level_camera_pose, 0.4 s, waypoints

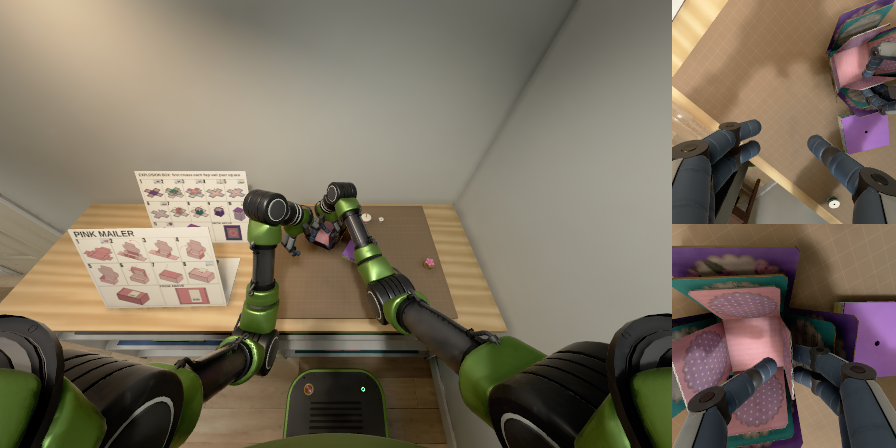R -21 731 536, 11 99 -4, 91 -12 -39, 13, tips 0 -16 146, 12 14 146, -12 14 146. L -101 594 386, 0 100 0, 77 0 64, 45, tips 0 32 146, 12 -30 146, -12 -30 147. Base. Head 0 52. Camera 807, 0 79 62, 100 0 0
R495683384511599496591488461013t500500500i500500500m500500500 L475649346500600500577500564045t500500500i500500500m500500500 B500500500 E500500

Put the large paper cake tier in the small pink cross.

R495674384511599496591488461012t500500499i500499500 Li500501500
